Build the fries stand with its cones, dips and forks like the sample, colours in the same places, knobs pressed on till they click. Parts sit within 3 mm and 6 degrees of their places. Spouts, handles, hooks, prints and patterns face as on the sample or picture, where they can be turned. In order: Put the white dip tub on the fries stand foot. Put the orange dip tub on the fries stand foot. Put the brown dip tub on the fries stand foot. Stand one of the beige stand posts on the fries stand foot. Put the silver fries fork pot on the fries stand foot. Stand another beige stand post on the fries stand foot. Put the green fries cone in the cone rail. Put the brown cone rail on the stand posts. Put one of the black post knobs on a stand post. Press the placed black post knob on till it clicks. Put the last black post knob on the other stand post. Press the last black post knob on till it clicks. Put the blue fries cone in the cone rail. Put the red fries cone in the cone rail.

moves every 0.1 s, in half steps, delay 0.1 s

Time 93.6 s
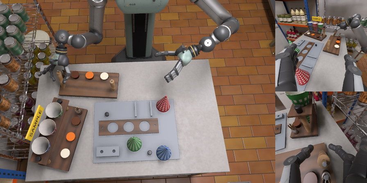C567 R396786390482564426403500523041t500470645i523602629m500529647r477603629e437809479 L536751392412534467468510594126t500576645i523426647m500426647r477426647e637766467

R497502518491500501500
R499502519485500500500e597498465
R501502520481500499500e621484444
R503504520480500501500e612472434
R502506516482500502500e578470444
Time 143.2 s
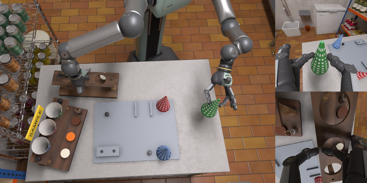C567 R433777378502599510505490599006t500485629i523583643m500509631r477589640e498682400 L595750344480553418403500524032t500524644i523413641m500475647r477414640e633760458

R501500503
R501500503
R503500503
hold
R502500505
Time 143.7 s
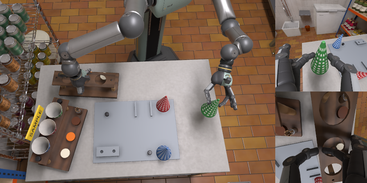C567 R433778378502599510505490599006t500485629i523583643m500509631r477589640e498682400 L595750344480553418403500524032t500526645i523413641m500476647r477414640e633760458

hold
R500500506
R498500506
hold
R497500501
R498498499
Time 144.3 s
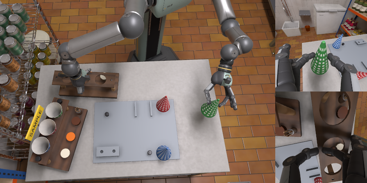C567 R433778378502599510505490599006t500485629i523583643m500509631r477589640e498682399 L595750344480553418403500524032t500526645i523413641m500476647r477414640e633760458

hold
R502498501
hold
R504498501
R504500501
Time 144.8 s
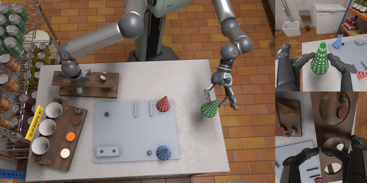C567 R433778378502599510505490599006t500485629i523583643m500509631r477589640e498682399 L595750344480553418403500524032t500526645i523413641m500476647r477414640e633760458

R503500503
R500500504
R500500504
R500500504
R500498504501500498500
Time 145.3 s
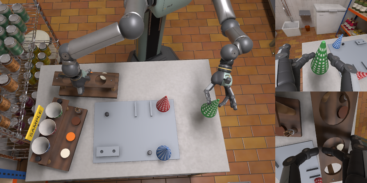C567 R433779378502600510505490599006t500485629i523583643m500509631r477589640e498683399 L595750344480553418403500524032t500526645i523413641m500476647r477414640e633760458

hold
hold
R501500503
R501502503
R501506503e496502499
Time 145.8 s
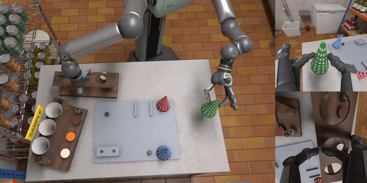C567 R433780378502599510505490599006t500485629i523583643m500509631r477589640e497683399 L595750344480553418403500524032t500526645i523413641m500476647r477414640e633760458

R501508503e496502499
R500506504
R500504504t500511493i500498501m500482487
R501502503t500504498i500499500m500493496
Rt500499500i500499500m500500501
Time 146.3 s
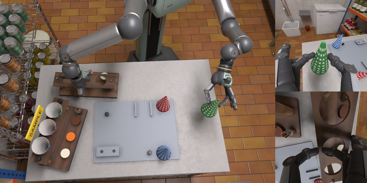C567 R433782378502599510505490599006t500485629i523584643m500509631r477589640e497683399 L595750344480553418403500524032t500526645i523413641m500476647r477414640e633760458

Ri500499500m500501500
Rt500499500i500499501
Rt500498500m500502500
Rt500496500m500504500
Rt500492500i500505497m500510500r500504497
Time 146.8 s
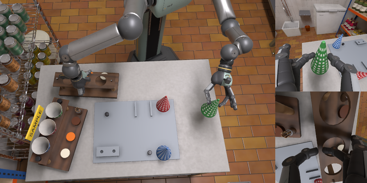C567 R433782378502599510505490599010t500483629i523584642m500511631r477589640e497683399 L595750344480553418403500524032t500526645i523413641m500476647r477414640e633760458

Rt500491500i500508495m500511499r500509493
Rt500495500i500514490m500508500
Rt500499500i500513491r500506495
Ri500510492m500501500
Ri500506495r500510492
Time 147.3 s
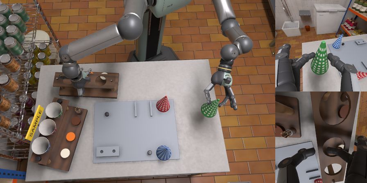C567 R433782378502599510505490599027t500477629i523599632m500521631r477593637e497683399 L595750344480553418403500524032t500526645i523413641m500476647r477414640e633760458

hold
hold
R501492503r500504496
R501486503r500503497
R500476504
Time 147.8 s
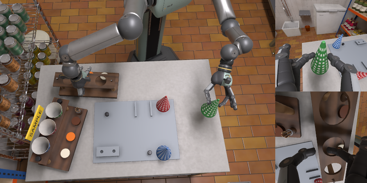C567 R433781378502599510505490599026t500477629i523602630m500521631r477600632e497683399 L595750344480553418403500524032t500526645i523413641m500476647r477414640e633760458

R500468504
R500468504
R501474503
R499484502
hold
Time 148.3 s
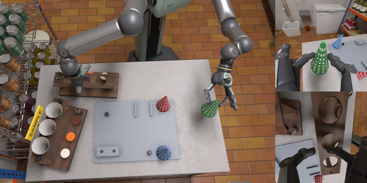C567 R433774378502599510505490599026t500477629i523602630m500521631r477600631e497679401 L595750344480553418403500524032t500526645i523413641m500476647r477414640e633760458

Rr500504497
hold
Rr500502498
Rt500494507m500506506
Rt500479516m500522515
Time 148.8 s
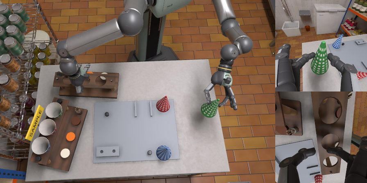C567 R433774378502599510505490599028t500476630i523602630m500522632r477603629e497679401 L595750344480553418403500524032t500526645i523413641m500476647r477414640e633760458

Rt500459517m500541516
Rt500457510m500545509
Rt500469503
Rt500483499m500516499
Rt500490498
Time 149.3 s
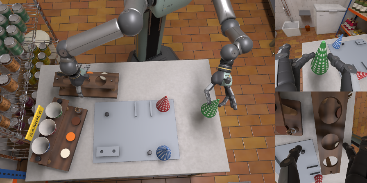C567 R433774378502599510505490599125t500430646i523602630m500572647r477603629e497679401 L595750344480553418403500524032t500526645i523413641m500476647r477414640e633760458

Rm500502500
R503498503t500500499m500498500
R510494497499496502500t500505500m500494500
R518490488499492502500t500508500m500492500
R532486474499486504500t500510499m500490499
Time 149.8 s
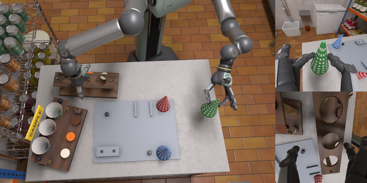C567 R435774376501599510502490599120t500431646i523602630m500568647r477603629e500679401 L595750344480553418403500524032t500526645i523413641m500476647r477414640e633760458

R544486464498480506500t500510499m500490499
R554488456497474507500t500508499m500490499
R556490455497470507500t500506500m500490500
R556494455496468509500t500505500m500490500
R554498455496466509500t500506500m500489500
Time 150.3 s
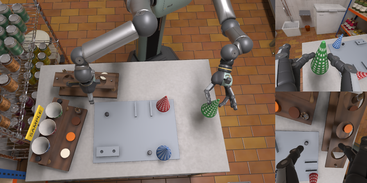C567 R448771364492599507478491597093t500442645i523602630m500553647r477603629e515681401 L595750344480553418403500524032t500526645i523413641m500476647r477414640e633760458

R554502456494464509500t500507500m500488500
R551502458494462509500t500508500m500488500
R548502461494464509500t500509500m500488500
R547504462493464508500t500509500m500488500e544514509
R546504464493464508500t500509500m500488500e539514509
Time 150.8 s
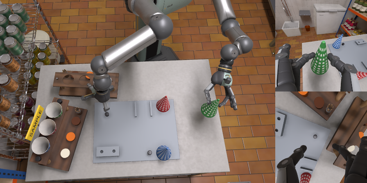C567 R461773351483598498447492584066t500452645i523602630m500536647r477603629e529686402 L595750344480553418403500524032t500526645i523413641m500476647r477414640e633760458

R545504466491464505500t500509500m500495500e538520506
R544506465491464505500t500509500m500495500
R541506467491464505500t500509500
R541506467491464505500t500510500
R543506467490464505500t500504500
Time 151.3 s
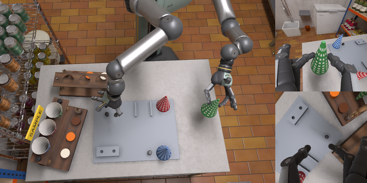C567 R473775341480597485422494562046t500464645i523602630m500528647r477603629e539692404 L595750344480553418403500524032t500526645i523413641m500476647r477414640e633760458

R543508467488464504500t500506498i500498501m500489497r500498502
R540508468488464504500t500502499i500501499m500499500r500499500
R540510468490462503500t500505500i500501499
R538510468490464503500t500505499i500500501m500497499r500499501
R539510466489464500500t500503500i500501500m500503500r500502499
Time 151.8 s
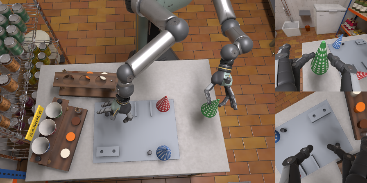C567 R484778330485594469405495532037t500470645i523602629m500524646r477602630e545697405 L595750344480553418403500524032t500526645i523413641m500476647r477414640e633760458

R538510468489464500500
R541512467487462499500m500504501e498510495
R542514465488462497500m500502501
R542514465488464497500
R542516465490464498500
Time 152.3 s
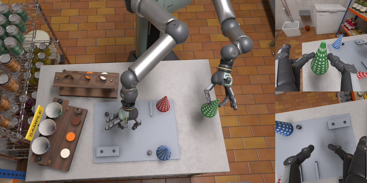C567 R495782319499590457400497498038t500471644i523601631m500527647r477603629e545700404 L595750344480553418403500524032t500526645i523413641m500476647r477414640e633760458

R544518464490464498500i500502498
R545520462489464496500
R545524462490464494500
R543526461491464494500
R546530460491466494500
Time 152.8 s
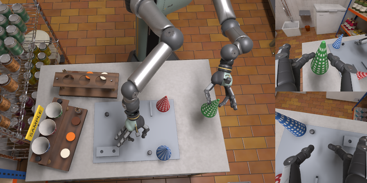C567 R507788308517586452407499464038t500471644i523601631m500527647r477603629e538706399 L595750344480553418403500524032t500526645i523413641m500476647r477414640e633760458

R543534461491470494500
R540536464493474495500
R535536471493478495500
R524530482495484496500
R514520491496490499500
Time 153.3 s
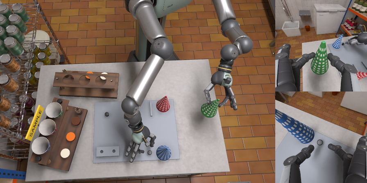C567 R517798298532583453417500444038t500471644i523601631m500527647r477603629e529716393 L595750344480553418403500524032t500526645i523413641m500476647r477414640e633760458

R507508498498494499500
hold
hold
hold
hold
R501504503
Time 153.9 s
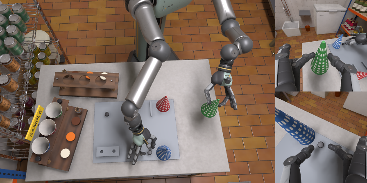C567 R518800297533582454419500442038t500471644i523601631m500527647r477603629e528717393 L595750344480553418403500524032t500526645i523413641m500476647r477414640e633760458

R504514501i500502498m500498500e491508496
R506524500
R507528498t500504499i500501499m500493498r500498501
R505530498t500500501i500502498m500499500r500499500
R505524498m500499500
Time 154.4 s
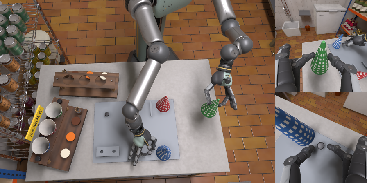C567 R519807296533582454419500442032t500473644i523600632m500523646r477601630e527721392 L595750344480553418403500524032t500526645i523413641m500476647r477414640e633760458

R504516500t500504500i500501499m500493499r500499501
R504508501t500501500i500503497m500501500r500501499
R501504503t500503500i500503497m500498500r500501500
Rt500501500i500504496m500504501
Ri500503497
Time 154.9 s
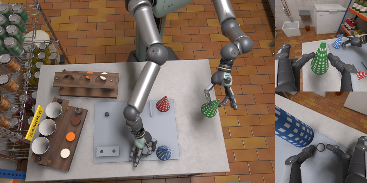C567 R520810295533582454419500442030t500474645i523599632m500522646r477603629e526723392 L595750344480553418403500524032t500526645i523413641m500476647r477414640e633760458

Rt500501500m500499500
Rt500505500m500495500
Rt500508500m500491500
Rt500510500m500496500
Rt500505500m500495500
Rt500502499i500503497m500495498
